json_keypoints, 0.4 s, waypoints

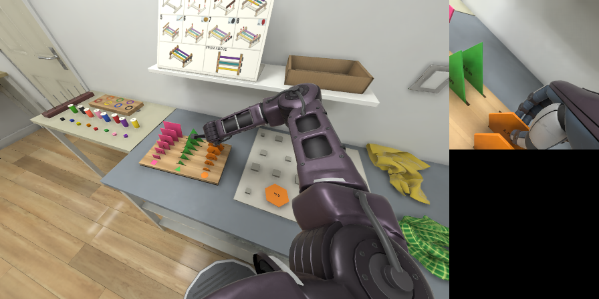R 585 -239 69, 13 -2 -99, 80 -59 11, 13, tips 12 27 104, 20 52 106, 5 52 105, -8 33 53, -18 32 48. Base. Head -28 47. Camera 122 -40 558, 60 -32 -73, -47 -88 0
{"arm": {"points": [569.6, -236.5, 187.9, 571.6, -229.2, 67.1, 597.7, -248.4, 70.7], "thumb": [12.2, 26.6, 104.0], "index": [20.3, 52.0, 105.6], "middle": [5.2, 51.6, 105.3], "ring": [-8.1, 33.0, 52.8], "little": [-17.8, 32.4, 48.1]}, "base": [0.0, 0.0, 0.000], "head": [-0.489, 0.819]}

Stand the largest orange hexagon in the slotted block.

{"arm": {"points": [569.8, -236.0, 198.8, 572.0, -228.9, 77.9, 597.8, -247.8, 81.6], "thumb": [12.6, 26.2, 104.0], "index": [20.2, 51.6, 105.4], "middle": [5.2, 51.4, 105.4], "ring": [-8.1, 33.8, 54.7], "little": [-17.8, 32.6, 49.6]}, "base": [0.0, 0.1, 0.000], "head": [-0.491, 0.819]}
